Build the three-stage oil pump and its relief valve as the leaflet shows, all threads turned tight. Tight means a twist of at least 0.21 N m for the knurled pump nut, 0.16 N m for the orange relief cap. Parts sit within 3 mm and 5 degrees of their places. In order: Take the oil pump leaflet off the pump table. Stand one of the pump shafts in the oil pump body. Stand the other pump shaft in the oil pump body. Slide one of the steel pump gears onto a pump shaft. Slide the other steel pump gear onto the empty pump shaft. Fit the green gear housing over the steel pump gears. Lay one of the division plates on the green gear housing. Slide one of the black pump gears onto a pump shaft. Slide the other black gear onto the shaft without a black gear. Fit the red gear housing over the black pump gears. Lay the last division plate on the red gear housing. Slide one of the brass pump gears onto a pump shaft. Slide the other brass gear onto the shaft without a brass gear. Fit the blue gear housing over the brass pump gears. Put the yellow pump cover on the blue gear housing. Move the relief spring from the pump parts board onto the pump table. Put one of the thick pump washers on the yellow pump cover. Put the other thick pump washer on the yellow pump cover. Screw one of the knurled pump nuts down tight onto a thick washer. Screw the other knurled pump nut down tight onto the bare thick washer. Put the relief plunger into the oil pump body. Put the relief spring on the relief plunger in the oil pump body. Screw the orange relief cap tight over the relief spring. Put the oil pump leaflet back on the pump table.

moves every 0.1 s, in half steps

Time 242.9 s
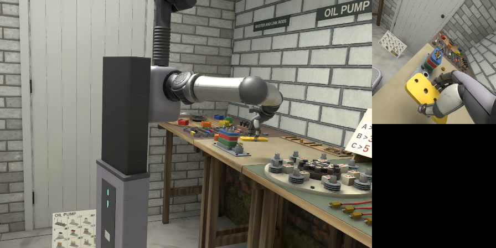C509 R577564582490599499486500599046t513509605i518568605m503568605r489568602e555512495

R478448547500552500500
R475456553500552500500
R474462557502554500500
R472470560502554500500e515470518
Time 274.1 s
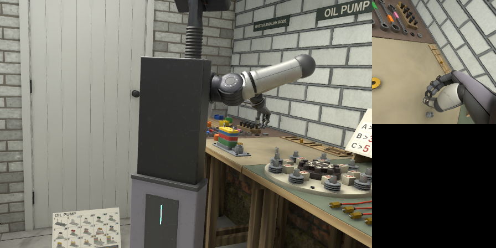C509 R594561632501600500579499561012t513526605i520551606m505551605r492536547e612490555

R348472514500484502500
R348472514500484502500t502511497m500496499
R348474514500486502500t501510497i499493498e442448599
R352476514500486500500t501509497i499494498m500497499e434454599
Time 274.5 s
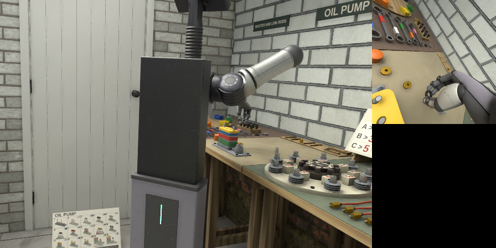C509 R572557634501600500574499567012t513526605i520551606m505551605r492536547e605480569

R364482512498488500500t501508498e433462593
R382488510498488500500t501507498i499495498m500498499e437472580
R416500507t501508498m500497499r500500501
R446508505500494502500t501509497i499494498
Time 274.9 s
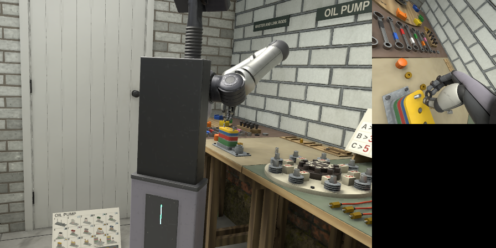C509 R554555635501600500570500571013t513526605i520551605m505551605r492536548e595475583

R472510503t502511496i499493498m500496498
Rt502512496m500495498r500500499
hold
Ri498492497
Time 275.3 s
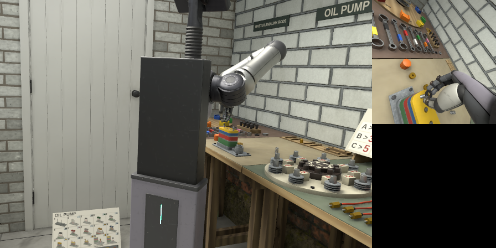C509 R552556636500600500569500572012t513526604i521551606m506551605r492536547e593475585

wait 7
R500500500
hold
hold
R498500500
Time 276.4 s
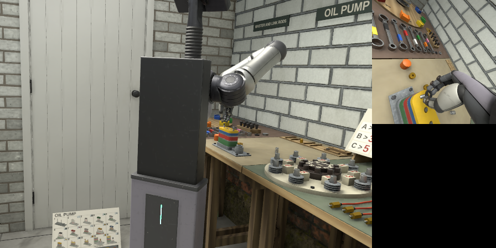C509 R553557636500600500569500572012t513526604i520551605m506551605r492536547e593475585

hold
hold
R498508498502500498500
R498514498503500495500
R498522498
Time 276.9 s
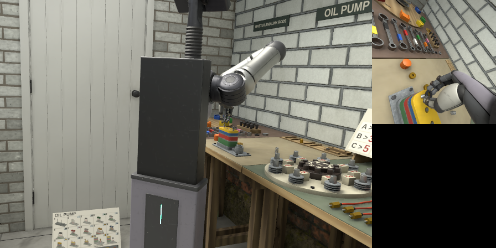C509 R552557636501600501569499572012t513526604i520551605m506551605r492536547e593475586

R498524498
R498526498
R498524500
R498518500
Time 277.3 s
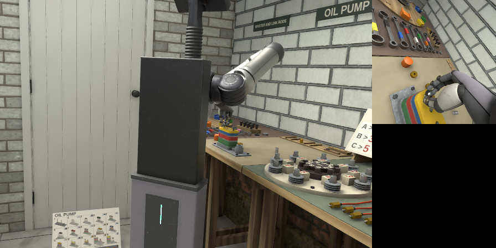C509 R553562636502600501569498572012t513526604i520551605m506551605r492536547e592477589

hold
hold
hold
Rt501509498i499494499m499496499
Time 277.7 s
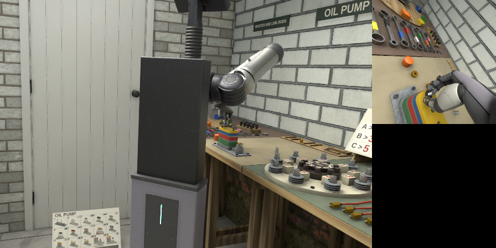C509 R552563636502600502569498572012t513526604i520551605m506551605r492536547e591477589

Rt500503500i500498500m500499500
Rt500499500i500501500m500501500
Rt500498500i500502500m501502500
Rt500496499i500503499m500503499
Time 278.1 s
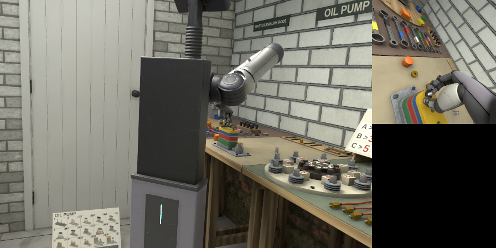C509 R553562636502600502569498572016t513525604i520553606m506553606r492536547e591477589

Rt500495500i500504500m500504500
Rt500491500i500509499m500508499r500499504
Rt500491501m500506500r500498505
Rt500491501r500498506
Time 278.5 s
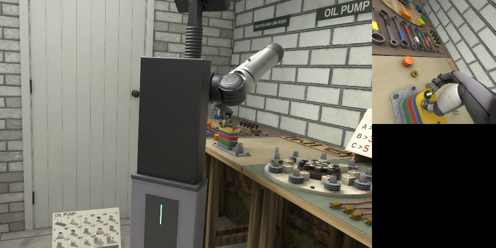C509 R553563636502600501569498572028t513519604i520560605m506559605r492535550e591477589

Rt500493500i500501500r500499505
R500498498t500494500
R502482500
R510466500t500498501
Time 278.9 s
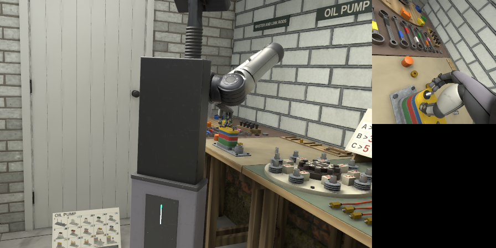C509 R553562636502600501569498572036t513512604i520561605m506560605r492534555e592477589

R540454499500502500500t500504500
R577454499500504500500t500506500e554498415
R611470497500508500500e570518400
R632490497500508500500
